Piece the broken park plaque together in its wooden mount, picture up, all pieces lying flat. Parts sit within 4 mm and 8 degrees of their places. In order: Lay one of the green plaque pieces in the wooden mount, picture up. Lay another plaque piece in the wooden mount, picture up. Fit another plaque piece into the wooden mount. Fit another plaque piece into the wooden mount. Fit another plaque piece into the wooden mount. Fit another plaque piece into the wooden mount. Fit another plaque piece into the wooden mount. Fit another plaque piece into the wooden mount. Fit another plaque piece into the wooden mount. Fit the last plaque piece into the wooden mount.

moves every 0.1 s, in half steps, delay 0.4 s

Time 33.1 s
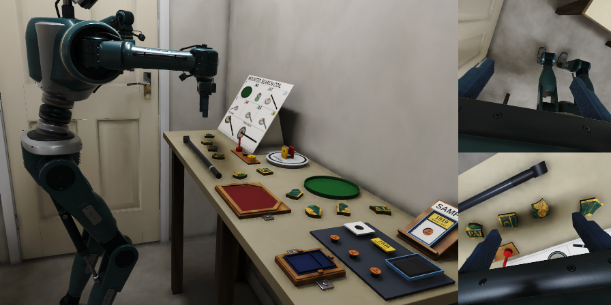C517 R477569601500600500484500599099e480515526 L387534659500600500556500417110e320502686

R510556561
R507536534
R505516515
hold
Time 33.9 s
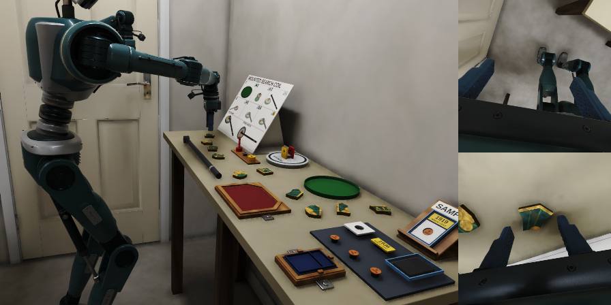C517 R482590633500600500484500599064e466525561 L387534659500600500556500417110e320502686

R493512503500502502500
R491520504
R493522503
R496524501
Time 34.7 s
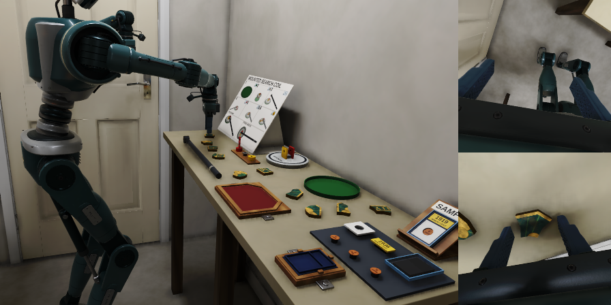C517 R481594634499600500485500599064e465527561 L387534659500600500556500417110e320502686

hold
hold
hold
R500500500500500500482
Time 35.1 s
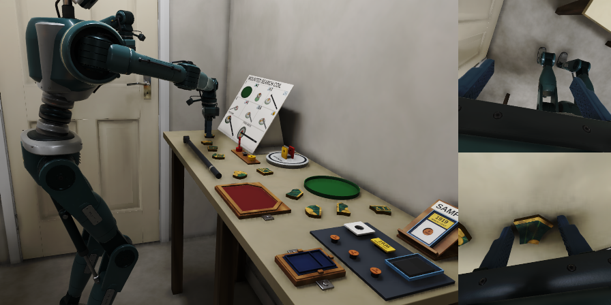C517 R480598634499600500485500599064e464529562 L387534659500600500556500417110e320502686

hold
hold
hold
hold
R500500500500500500493
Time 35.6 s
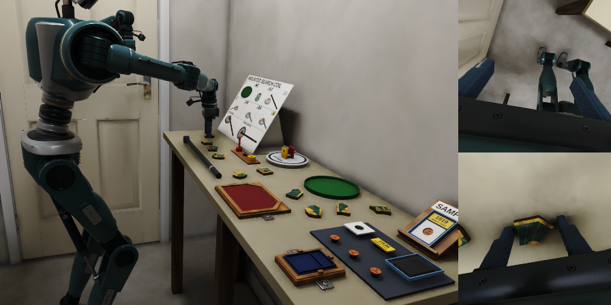C517 R480598634499600500485500599059e464529562 L387534659500600500556500417110e320502686

R500494500500500500504
R500480500
R502458492500502500500
R505432476500506500500
R514416452500514500500
R520414420500522500500
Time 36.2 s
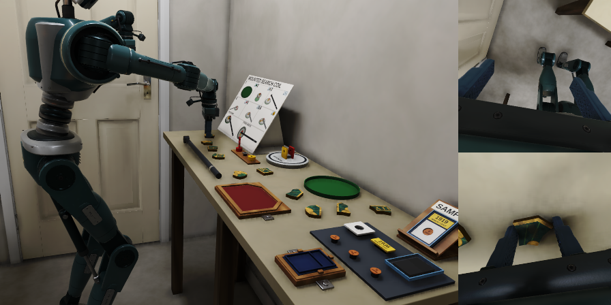C517 R480598634499600500485500599051e464529562 L387534659500600500556500417110e320502686

R525430395500528502500
R527456375500532502500
R529478367500534502500
R532492362500536500500
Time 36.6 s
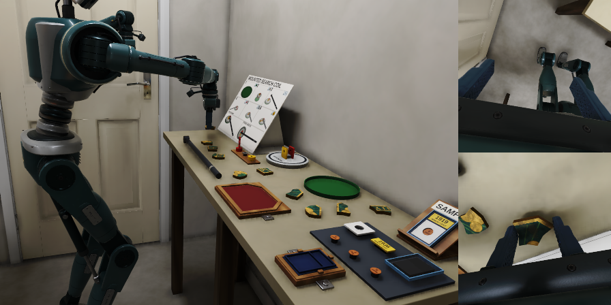C517 R481586629500600500490500599051e470523555 L387534659500600500556500417110e320502686

R532498364498536500500
R532502364498536502500
R530502363498536502500
R530500361500536500500
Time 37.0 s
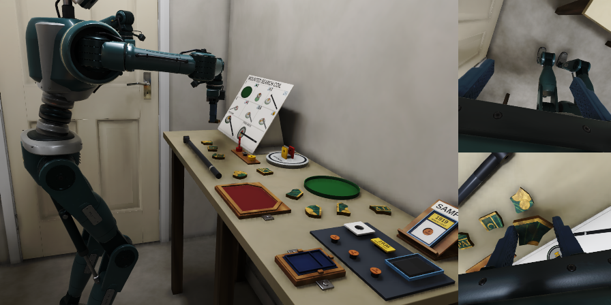C517 R487575604499600500511500599051e480518530 L387534659500600500556500417110e320502686

R532500364500536500500
R532500364498536502500e459488392
R532500364498536502500e453486401
R529498365498536500500e448482406
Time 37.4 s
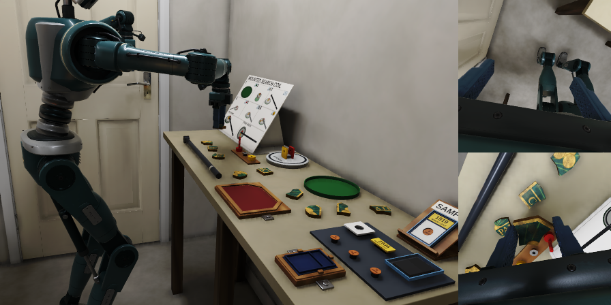C517 R494575576499600500537500593051e479518503 L387534659500600500556500417110e320502686

R529500365498536500500
R529498365500534500500
R532500364500534500500
R530502363498536500500
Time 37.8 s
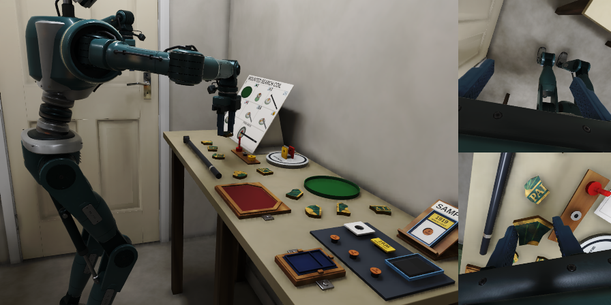C517 R500575548499600500559500580051e471516479 L387534659500600500556500417110e320501686

R529512365498536500500
R529528369498534500500
R526550381498530500500
R521568404498524500500
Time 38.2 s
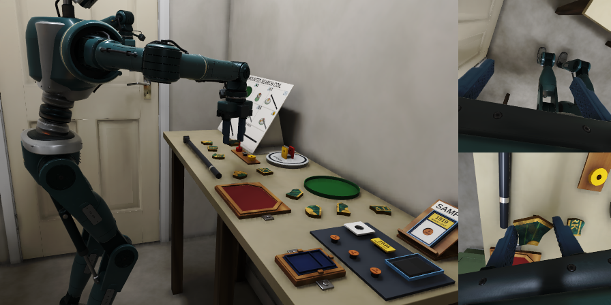C517 R506575520499600501578500563051e459513462 L387534659500600500556500417110e320502686

R515568434498516500500
R507550465500510500500
R503528486
R501512496
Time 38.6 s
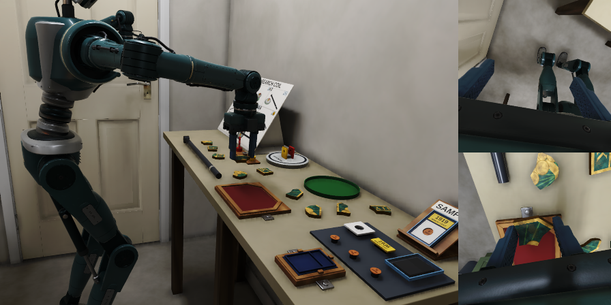C517 R512579496499600500590501544051e450512455 L387534659500600500556500417110e320502686

hold
hold
hold
R502502502
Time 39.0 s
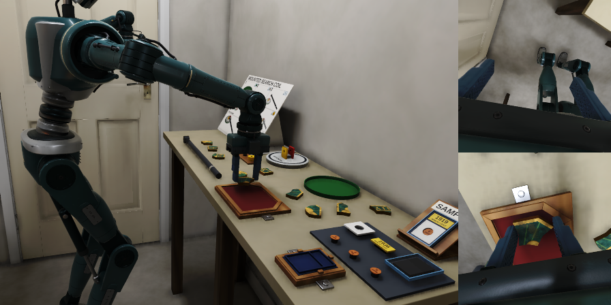C517 R515592484499600500594501534051e450513455 L387534659500600500556500417110e320502686

R504506503
R504508503
R504508503
R504508501
R502506500
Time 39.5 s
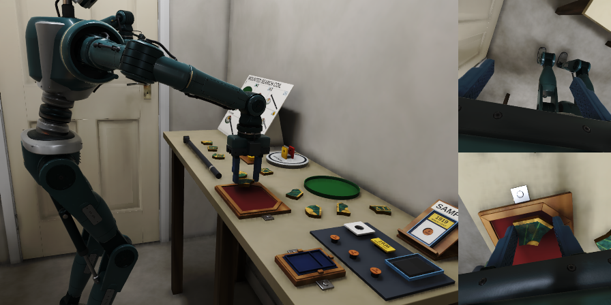C517 R515593484499600500594501534051e450513455 L387534659500600500556500417110e320502686

R500504500
R500504500
R500504502
hold
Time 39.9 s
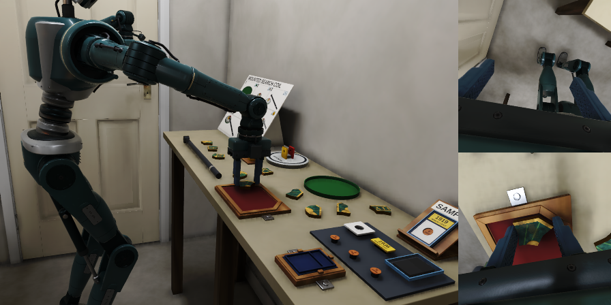C517 R516595484499600500594501534051e452514456 L387534659500600500556500417110e320502686

R500500502
R502500502
hold
hold
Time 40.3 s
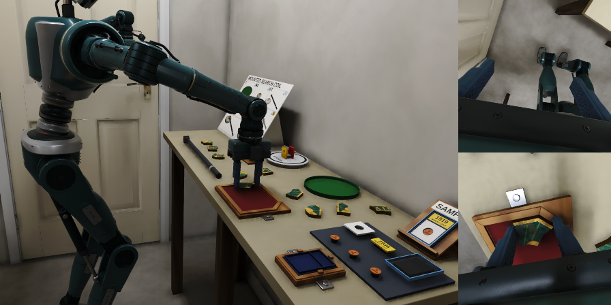C517 R516596485499600500594501534051e452514456 L387534659500600500556500417110e320502686

hold
R500500500500500500510
R500500500500500500506
hold
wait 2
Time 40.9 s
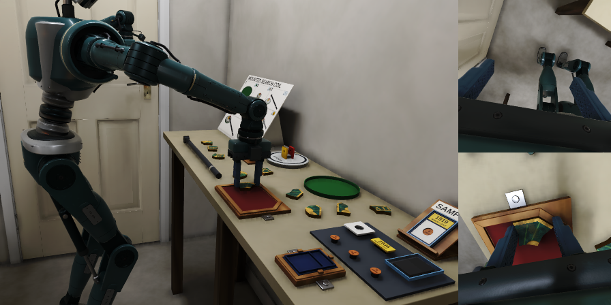C517 R516596485499600500594501534051e452514457 L387534659500600500556500417110e320502686

hold
R500484500
R502472502500504500500
R505472513500516498500
R512482531500532500500
R522492553500556500500
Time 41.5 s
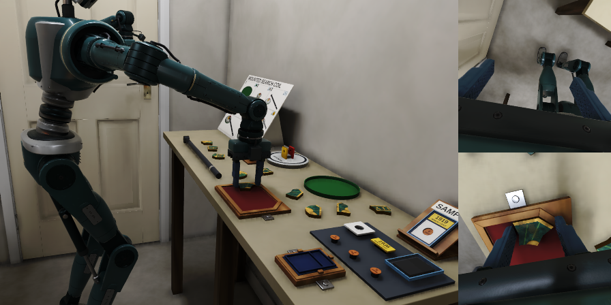C517 R516596485499600500594501534057e452514457 L387534659500600500556500417110e320502686

R532498574500578500500
R539500588500594498500e553510551
R542500594500602498500
R544500597500604498500
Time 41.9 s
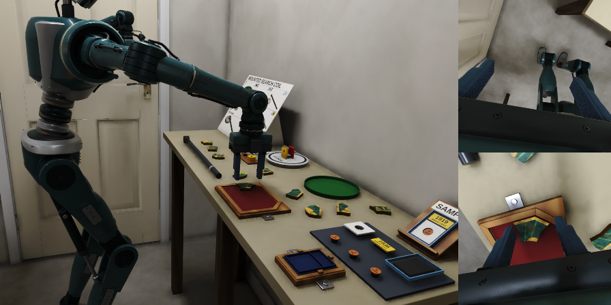C517 R517591488499600500597501523057e453514457 L387534659500600500556500417110e320502686

R541502592500600500500
R533502578500586500500
R525502560500566498500
R515506536500542498500
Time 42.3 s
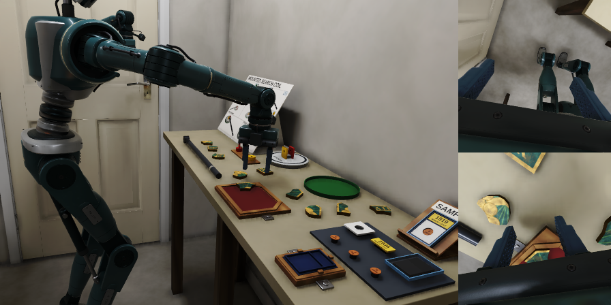C517 R525590505499600501592501461057e463516467 L387534659500600500556500417110e320501686

R509510516500520498500
R503508505500506500500
hold
R500500500500500500500
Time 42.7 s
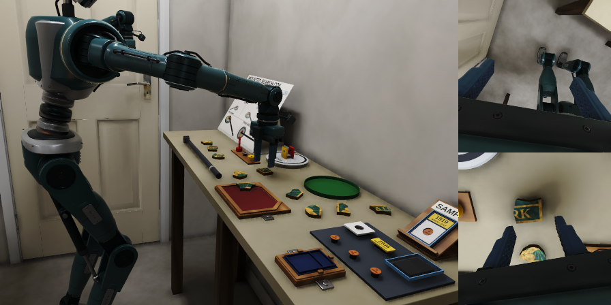C517 R531591521499600501553501415057e471519480 L387534659500600500556500417110e320501686

hold
hold
R500508500
R500514500
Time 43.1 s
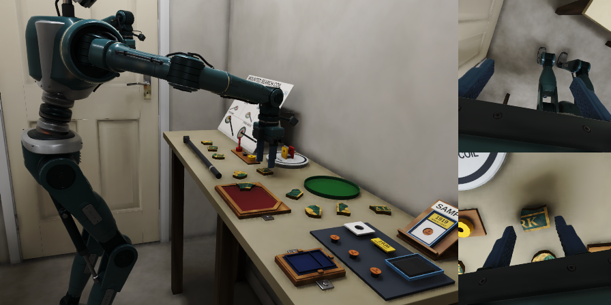C517 R533592523499600501545501411057e472520482 L387534659500600500556500417110e320501686

R500522500
R500524500
R500522500
R500514500
R500508500
hold
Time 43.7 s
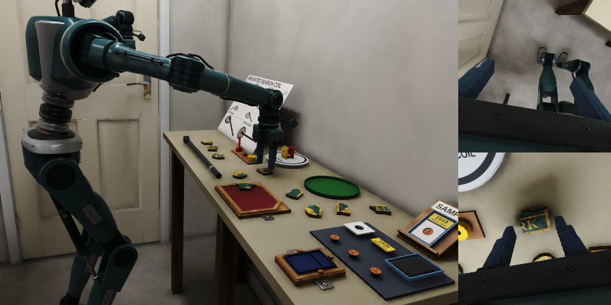C517 R533594523500600501545501411057e472521483 L387534659500600500556500417110e320501686

hold
hold
R500500500500500500482
hold
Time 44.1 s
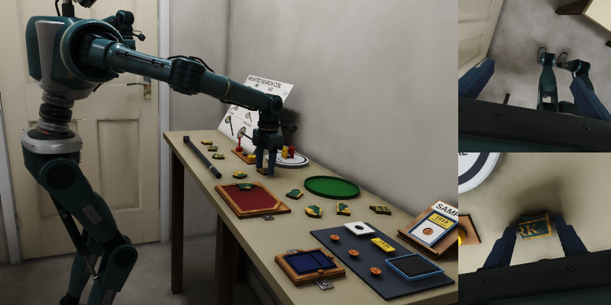C517 R533598523500600501545501411057e472522483 L387534659500600500556500417110e320501686

hold
hold
hold
hold
R498492500500500500494
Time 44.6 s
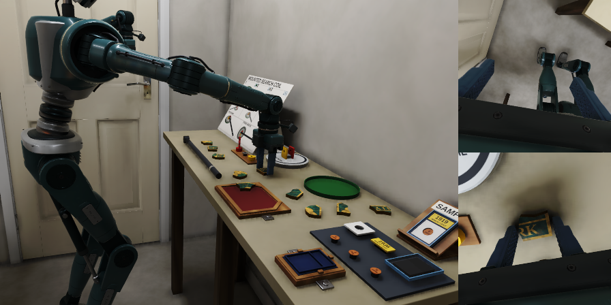C517 R533598523500600501545501411047e472522484 L387534659500600500556500417110e320501686

R498480500
R498464491500502500500
R494450478
R489452453500504500500
R481470425500504500500
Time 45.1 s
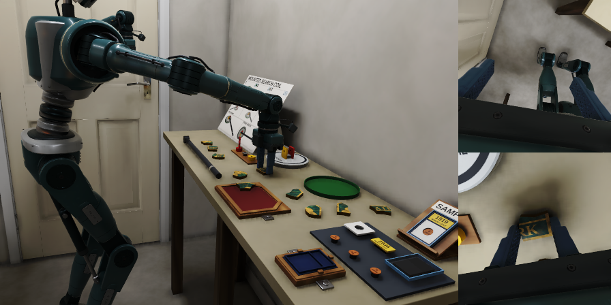C517 R533597523499600501545501411044e472522483 L387534659500600500556500417110e320501686

R474490399500506500500
R468498383500506500500
R465500372500508502500
R463498370500508502500
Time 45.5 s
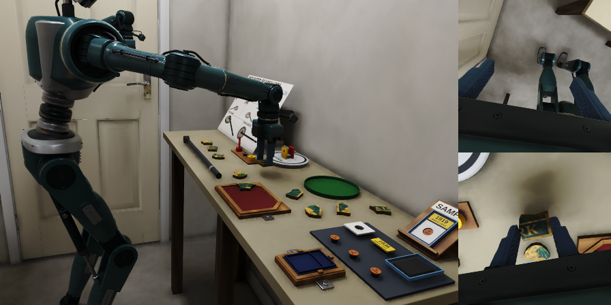C517 R531588517500600501543501410044e470519478 L387534659500600500556500417110e320501686

R465498370500506500500
R465498370500506500500
R464500374500508500500
R467500383498508500500
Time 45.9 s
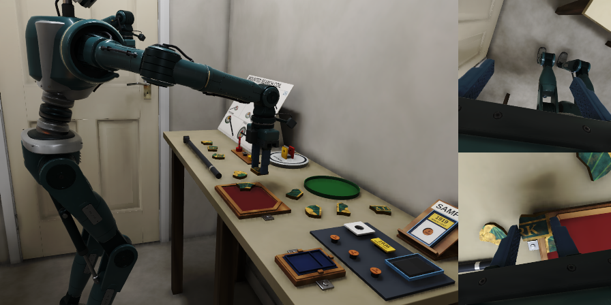C517 R524588492499600501539501408044e459516463 L387534659500600500556500417110e320501686

R473504401e466494479 Le500498500
R481512425500504502500
R487520453
R492524478
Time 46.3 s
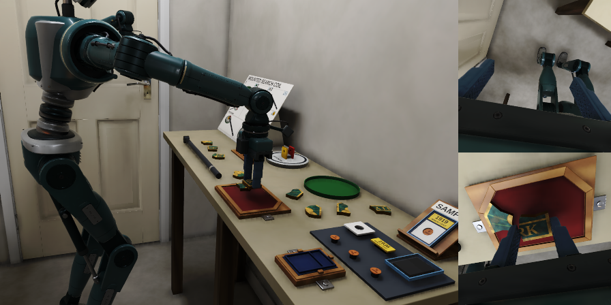C517 R517588466500600501534501406044e448511453 L387534659500600500556500417110e320501686

R497520493498500500500
hold
hold
hold
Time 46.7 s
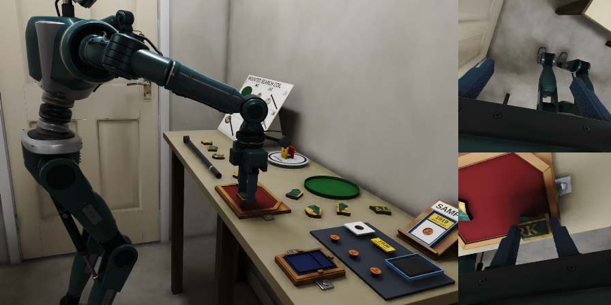C517 R513591452499600501532501405044e443511450 L387534659500600500556500417110e320501686

R502500500
R504502503
R504504503
R504502503500498498500
R504502501
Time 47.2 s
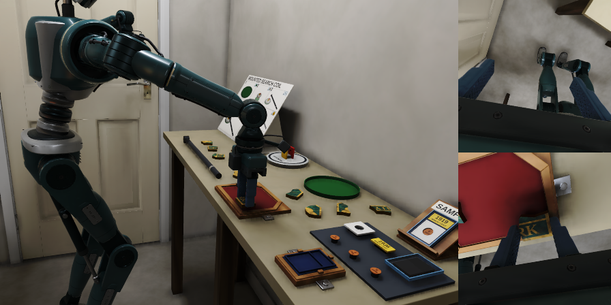C517 R513593451499600500532501405044e444511451 L387534659500600500556500417110e320501686

R502504500
R500506500
R500506500
R500504500
